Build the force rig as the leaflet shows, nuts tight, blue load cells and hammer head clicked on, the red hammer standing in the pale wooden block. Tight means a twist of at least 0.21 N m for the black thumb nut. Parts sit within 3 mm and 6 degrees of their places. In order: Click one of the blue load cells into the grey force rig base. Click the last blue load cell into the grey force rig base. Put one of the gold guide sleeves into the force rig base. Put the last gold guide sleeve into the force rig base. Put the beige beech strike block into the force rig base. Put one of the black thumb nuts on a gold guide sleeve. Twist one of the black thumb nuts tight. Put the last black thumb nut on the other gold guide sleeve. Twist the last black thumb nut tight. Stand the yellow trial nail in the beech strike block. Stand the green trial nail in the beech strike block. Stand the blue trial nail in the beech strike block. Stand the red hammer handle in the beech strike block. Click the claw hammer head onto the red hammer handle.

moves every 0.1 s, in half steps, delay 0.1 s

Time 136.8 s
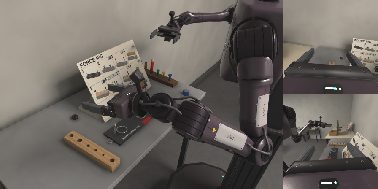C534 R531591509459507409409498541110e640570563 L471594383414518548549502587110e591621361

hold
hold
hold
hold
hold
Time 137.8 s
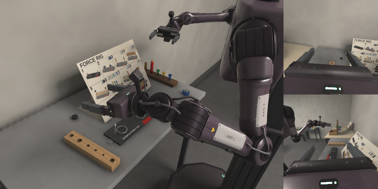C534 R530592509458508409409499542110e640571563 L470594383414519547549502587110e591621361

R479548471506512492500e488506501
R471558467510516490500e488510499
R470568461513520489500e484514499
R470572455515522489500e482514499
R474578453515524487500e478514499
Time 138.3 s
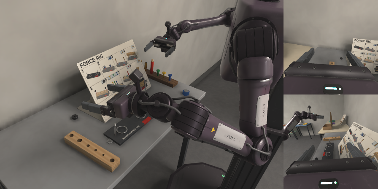C534 R522608500447519418416502555110e636573563 L470594383414519547549502587110e591621361

R480580455517526485500e476514499
R488578457517526483500e476510501
R496574460517526483500e474508501
R504570466517526485500e474508499
R511564472517524485500e476508499
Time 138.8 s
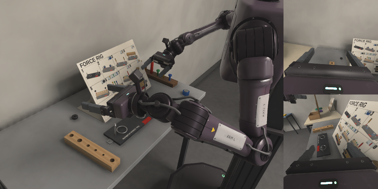C534 R518630488434539436432503573110e630577562 L470594383414519547549502587110e591621361

R517556477515520485500e476504501
R519548485515518487500e478502501
R521538489513516489500e482502499
R518528495508512490500e488502499
R514518497506508494500e490502500
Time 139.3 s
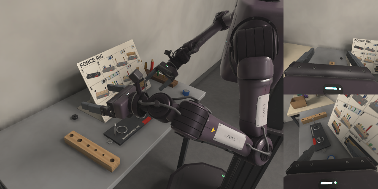C534 R522644484430555455446501584110e624578562 L470594383414519547549502587110e591621361

R508508498
R504502498
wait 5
R504498500
hold
hold
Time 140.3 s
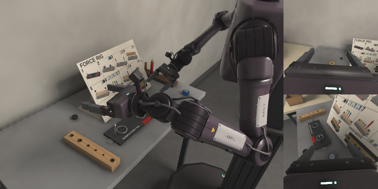C534 R523645483430557458448500586110e623578562 L470594383414519547549502587110e591621361

hold
R502528498500500500460
R502558498500500500460
R502566500500500500460
R500556500500500500460
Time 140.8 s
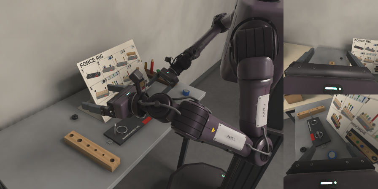C534 R523654483430557457448500586097e622581561 L470594383414519547549502587110e591621361

R502536500502500500472
R504516500
hold
hold
hold
hold
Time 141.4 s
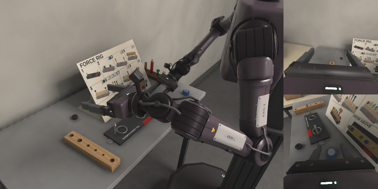C534 R524660483430558458448500585062e621585559 L470594383414519548549502587110e591621361

hold
R502516500
R504534500
R504538500
R504532500
R502518498
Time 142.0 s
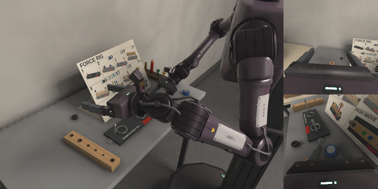C534 R524667483430558458448500586062e620588558 L470594383414519547549502587110e591621361

hold
hold
R502498500498500500460
R502498500498500500460
R502500500500500500460
hold
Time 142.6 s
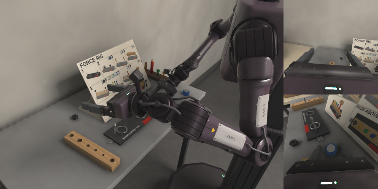C534 R524669483430557457448500586062e620589557 L470594383414519547549502587110e591621361

R502498500
R502498500500500500460
R502498500500500500460
hold
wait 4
R502470500
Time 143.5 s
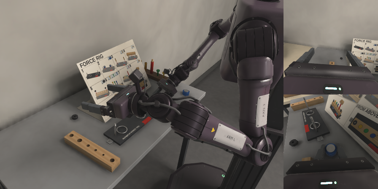C534 R524669483430558457448500585038e620589557 L470594383414519547549502587110e591621361

R502440500
R500416498
R494404490
R483406471
R470418451e458494500
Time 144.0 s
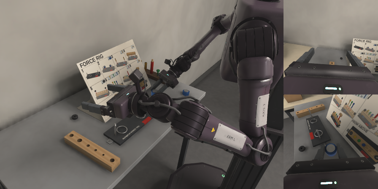C534 R523652482430558458448500586038e622582561 L470594383414518548549502587110e591621361

R455444432
R446472417
R442488411
R442494411
R444498411
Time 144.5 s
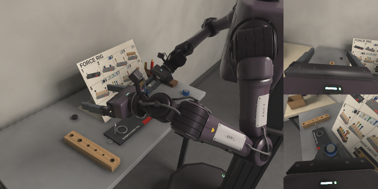C534 R510639463430558457448500585038e604588555 L470594383414519547549502587110e591621361

R444498411
R444498411
R444500413
R446512417
R450530422
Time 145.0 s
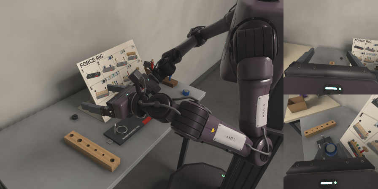C534 R494640439430558458448500586038e582597536 L470594382414519547549502587110e591621361

R463556440500500502500
R476576461
R489582483
R500570498
R504544504
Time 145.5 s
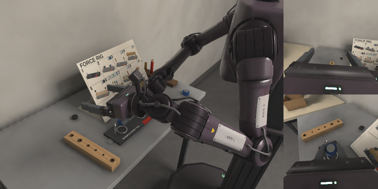C534 R484653424430558458448500585038e573602519 L470594382414519547549502587110e591621361

R504516504
R504504502
hold
hold
hold
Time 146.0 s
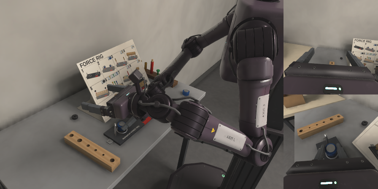C534 R484662424430557458448500586038e574603517 L470594382414519548549502587110e591621361

hold
hold
R504498504
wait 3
R504500502
R504502504
R504504504
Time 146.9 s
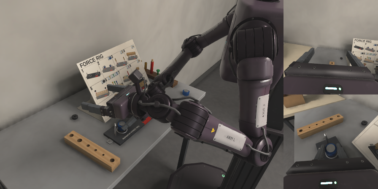C534 R484662424430557458448500586038e574603518 L470594382414519548549502587110e591621361

R502504502
R502508500
R504510500
R504512500
R502510500
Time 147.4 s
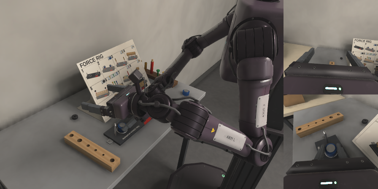C534 R484664425430557458448500586038e574604517 L470594382414519548549502587110e591621361

R504514502
R506512502
R506516502
R506520502
hold
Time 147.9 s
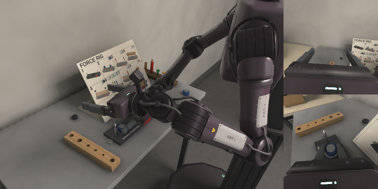C534 R484665424429556457448500586038e574604516 L470594383414518548549502587110e591621361

R506518502
R506510502
R506500502
R506494502
R506490502
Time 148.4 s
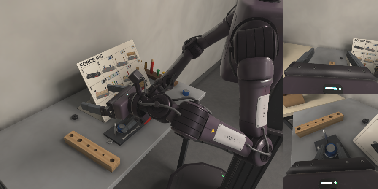C534 R484666424429556457448500586038e574604516 L470594382414519548549502587110e591622361

hold
R506488502
hold
hold
R504496502
hold
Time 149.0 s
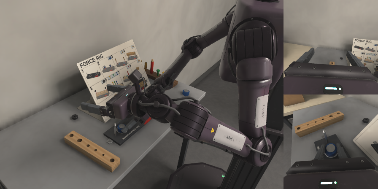C534 R484666424430558457448500585038e574604517 L470594382414519547549502587110e591621361

hold
hold
R502498502
hold
hold
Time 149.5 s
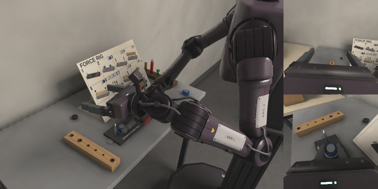C534 R484666424430557457448500585038e574604516 L470594382414519548549502587110e591621361

hold
R502498502500500500516
hold
hold
hold
R502490500500500500508
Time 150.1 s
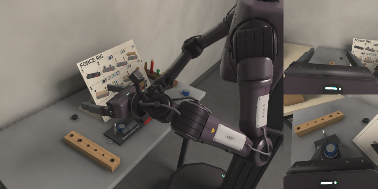C534 R484666425430558457448500585054e574604516 L470594382414519548549502587110e591621361

R506458500
R516434505500498500500
R549442518500496500500
R581462532500494500500
R598482539500494498500
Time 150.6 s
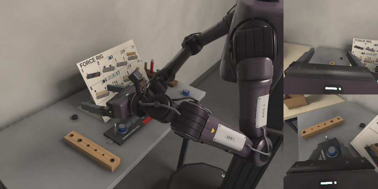C534 R489655426431558457447500585062e575601523 L470594382414519548549502587110e591621361

R604494539500494498500
R604498537502492500500
R604498537502492500500
R604500539500492498500
R604500541500490498500
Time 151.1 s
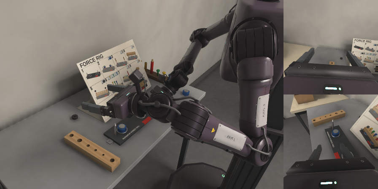C534 R516652437434559453442499581062e590598542 L470594382414519548549502587110e591621361

R602498545500490498500
R600496551500490498500
R596498556500490500500
R589498562502490500500
R585498570502490498500
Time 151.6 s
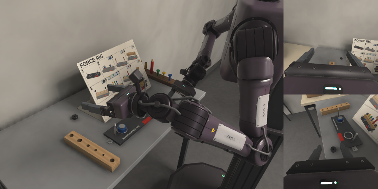C534 R543652450440560447434500575062e611589556 L470594383414518548549502587110e591621361

R577496576500492498500
R566496583500492498500
R558498591502490498500
R546498596502490500500
R537498600500492500500
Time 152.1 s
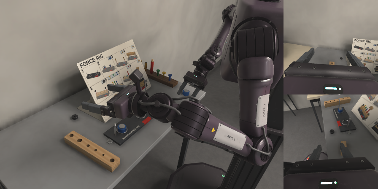C534 R563651472445562444428500570062e637567564 L470594383414518548549502587110e591621361

R531498604500492498500
R529498603502492498500
R527504601502494500500
R524516589500494500500
R516540555
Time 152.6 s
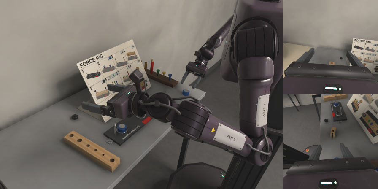C534 R571651500450563440423500564062e654550560 L470594383414518548549502587110e591621361

R507554522
R502540504
R502514500
R502502498
hold
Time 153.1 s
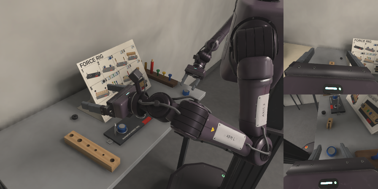C534 R573660508451562439422500563062e651553562 L470594383414519547549502587110e590621361

hold
hold
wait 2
R500498496
hold
hold
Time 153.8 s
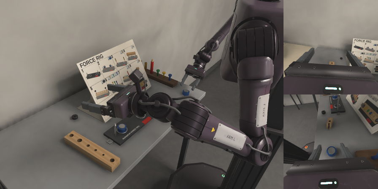C534 R573660508451563439422500563062e651554562 L470594383414519547549502587110e591621361

R500502498
R500518498
R500534498
R500538498
R502532498
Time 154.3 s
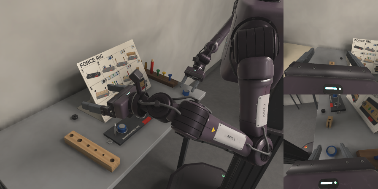C534 R573664508451563439422500563062e648556562 L470594383414519547549502587110e591621361

R502516498
R502504500502500500500
R502500500
R502498498500500500460
R500498498500500500460
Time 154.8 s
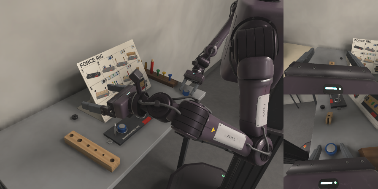C534 R573668508451563440422500563062e646559563 L470594383414519547549502587110e591621361

R500500500500500500460
R502500500500500500460
R502498498500500500460
R502498498500500500490
R502498498500500500490
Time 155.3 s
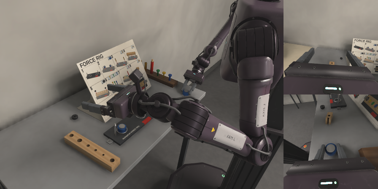C534 R573668508451563440422500563038e646559563 L470594383414519547549502587110e591621361

R502498500500500500490
hold
hold
R500500498
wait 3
R502472498
R500444498
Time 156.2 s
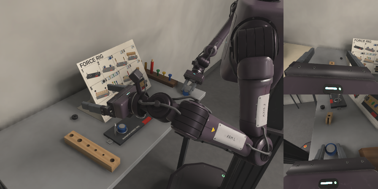C534 R573668508451563439422500563038e646559563 L470594383414519547549502587110e591621361

R498420498500502500500
R494408492e553452480
R481408481500502500500e545466478
R463418466500504500500
R446442451500504500500
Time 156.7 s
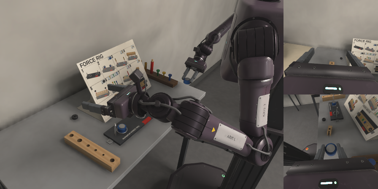C534 R570646505450563441424500565038e657548559 L470594383414518547549502587110e591621361

R431466441500504502500
R423484434498504502500
R423494432500506500500
R425498435500506500500
R425496435500506502500
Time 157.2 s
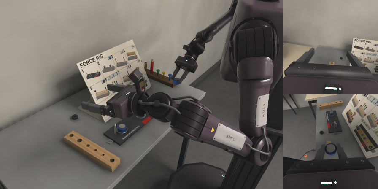C534 R550639488448563443427500568038e644557564 L470594383414519547549502587110e590622361

R425496433500506502500
R425498433500506500500e392548497
R425500435502506500500e386542487
R423498434
R425498435500504500500
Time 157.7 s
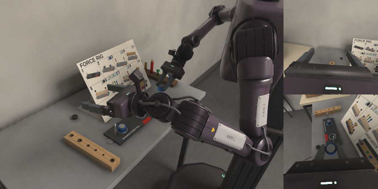C534 R528639470445563446430500572038e616571564 L470594383414519547549502587110e591621361

R427502435500506500500
R429516439
R437534443500504500500
R452558458500504502500
R471576475500504502500
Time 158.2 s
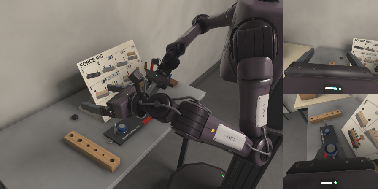C534 R510643454443563448433500574038e591582553 L470594382414519547549502587110e591621361

R488578489
R500568500
R504542504
R504516504
hold
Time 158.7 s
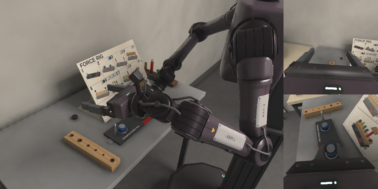C534 R505661450441563449434500575038e587591545 L470594382414519547549502587110e591621361

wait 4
R504498502
hold
R504498502
hold
hold
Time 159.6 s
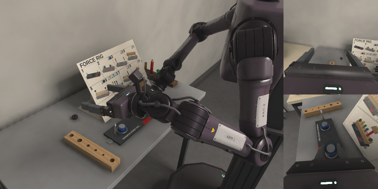C534 R506661451442563449434500575038e587591545 L470594382414519548549502587110e591621361

R504500502
R504504504
R504506502
R504506502
R502508500
R502512500
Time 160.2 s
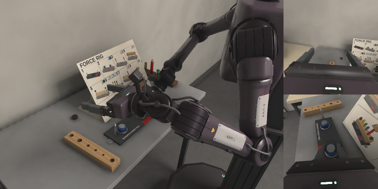C534 R506663451442563449434500575038e588591545 L470594382414519548549502587110e591621361

R502512500
R504510502
R504512502
R506516502
R504520502
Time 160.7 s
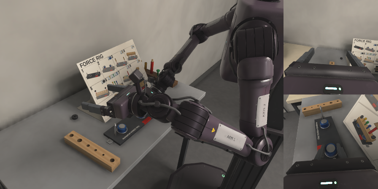C534 R506665451441562448434500575038e588593544 L470594382414518548549502587110e591621361

R504522502
R506522502
R506520502
R506512502502500496500
R506502502
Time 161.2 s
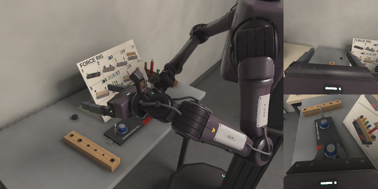C534 R506665451440561448434500575038e588593544 L470594383414518547549502587110e591621361

R506496502
R506492502
hold
hold
hold
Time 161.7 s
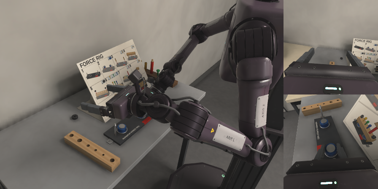C534 R506665451441563449434500575038e588593545 L470594382414519547549502587110e591622361

hold
R504498502
hold
R504498502500500500500
hold
R502498502
hold
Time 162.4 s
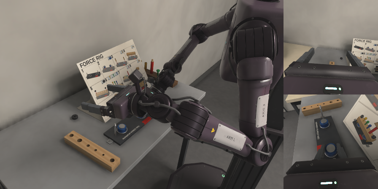C534 R506665451441563449434500575038e587593544 L470594382414519548549502587110e591621361

hold
hold
R502498502500500500516
hold
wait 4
R502498500500500500474
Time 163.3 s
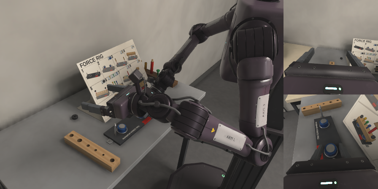C534 R505665451441563449434500575054e587593544 L470594383414519548549502587110e591621361

R504478500
R504446500
R508422510500502500500
R511410529500504502500
R518422553498506502500
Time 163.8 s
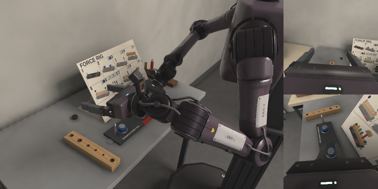C534 R506653453441563450435499576028e588589548 L470594382414519548549502587110e591621361

R527444575498506502500
R532466590498506502500
R534480598498508504500
R531490600498508504500
R529492599496508502500
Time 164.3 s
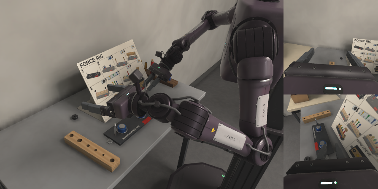C534 R514641475436561453440499580028e606578560 L470594383414519548549502587110e591621361

R523492599496510502500
R519492601498510504500
R513492603498510504500
R509494603498510504500
R505494604498510504500
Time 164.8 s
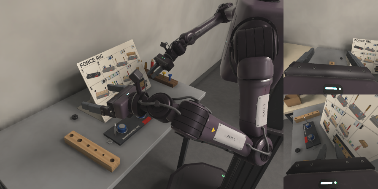C534 R518639503430558457448500585028e626568565 L470594383414519548549502587110e591621361

R501492604500510504500
R497492604500510504500
R493492604498508502500
R491492604498508502500
R489492602498508504500
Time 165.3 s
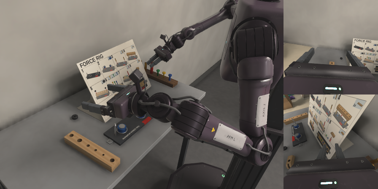C534 R517637533425555463455500590028e635562565 L470594383414519548549502587110e591621361

R491494602500508504500
R491492602500508502500
R489498600500508502500e484498503
R490506596500508502500
R493524572500506502500
